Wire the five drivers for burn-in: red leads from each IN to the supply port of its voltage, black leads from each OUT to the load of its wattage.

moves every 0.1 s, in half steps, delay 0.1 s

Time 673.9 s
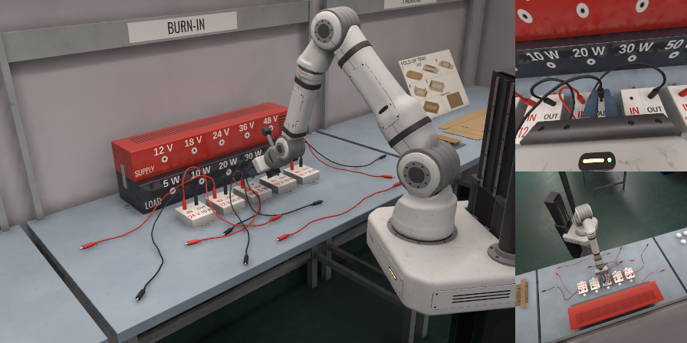C522 R491656625451562562578499563011e546534563

hold
hold
R499506499
R497514497
R499514499
R500510500
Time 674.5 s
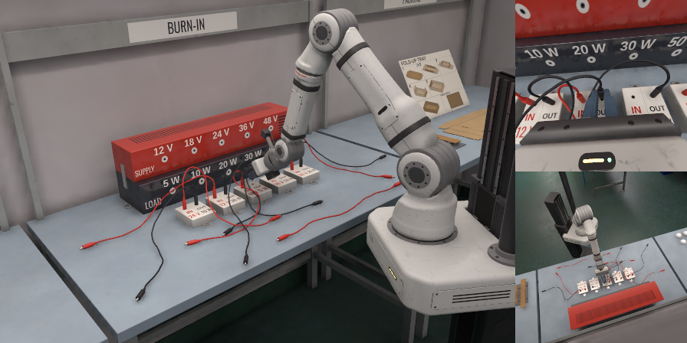C522 R490658625451562562578498563011e545536564

R500510500
R500512500
R500514500
R501516499
R500520500
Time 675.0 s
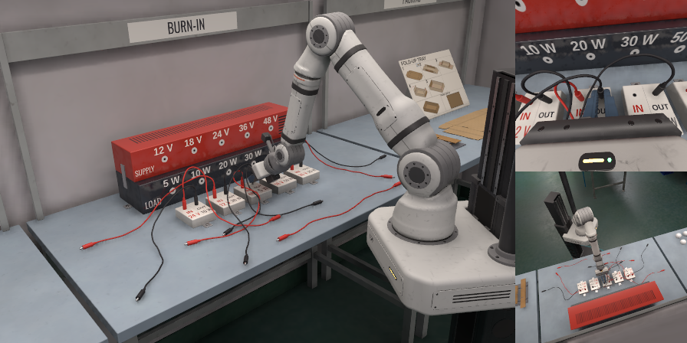C522 R490661625451561562578498563011e543538566

R500522500
R500522500
R500518500
R500510500
R500506500
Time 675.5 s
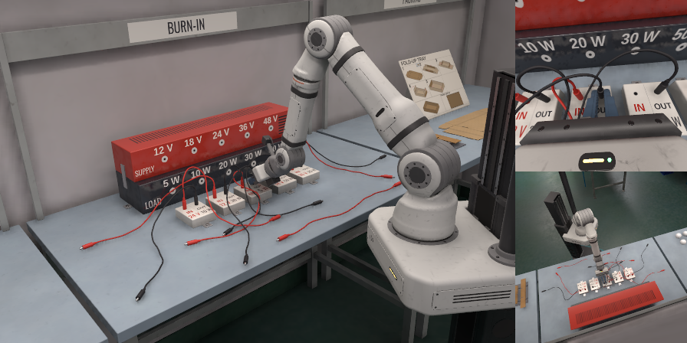C522 R490663625450560562578499563011e542540567

R500500500
R500496500
hold
hold
R501500499
R501504499500500500512
